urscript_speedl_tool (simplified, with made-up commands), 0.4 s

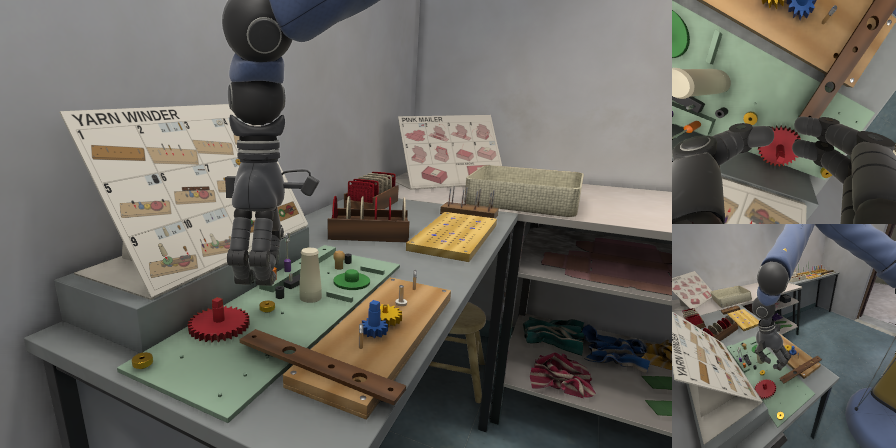R -111 275 627, 0 100 -6, -11 -6 -99, 22, tips 0 -23 158, 15 21 160, -15 21 160. Base. Camera 373, 0 29 96, 100 0 0

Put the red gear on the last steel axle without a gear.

speedl(in_tool([-0.153, -0.017, 0.077, 0.02, 0.02, 0.19]), a=5)
rq_move(218)
set_thumb([0.000, 0.000, 0.000])
set_index([0.000, 0.000, 0.000])
set_middle([0.000, 0.000, 0.000])
set_base([0.000, 0.000, 0.000])
